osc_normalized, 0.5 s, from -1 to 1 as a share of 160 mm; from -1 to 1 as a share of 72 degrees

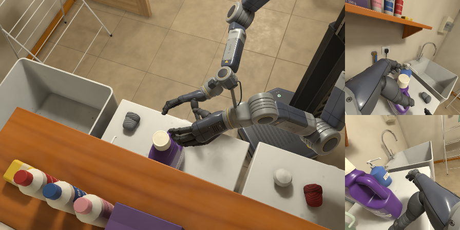R 634 38 128, 62 62 -48, 71 -70 1, 96, tips 15 -29 113, 21 122 113, 4 123 115, -12 123 111, -29 119 90. L 647 149 365, 42 -65 -63, -89 -43 -15, 89, tips 15 5 124, 21 -99 125, 4 -99 125, -13 -99 122, -28 -99 105. Camera 733 517 1214, -6 -43 -90, -92 37 -11

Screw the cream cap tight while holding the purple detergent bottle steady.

[0.000, 0.000, 0.000, 0.000, 0.000, 0.000, -1.00, 0.000, 0.000, 0.000, 0.000, 0.000, 0.000, 0.000, 0.000, 0.000, 0.000, 0.000, 0.000, 0.000, 0.000, 0.000, -0.002, -0.005, 0.007, 0.000, 0.000, 0.000, -0.85, 0.000, 0.000, 0.000, 0.000, 0.000, 0.000, 0.000, 0.000, 0.000, 0.000, 0.000, 0.000, 0.000, 0.000, 0.000]
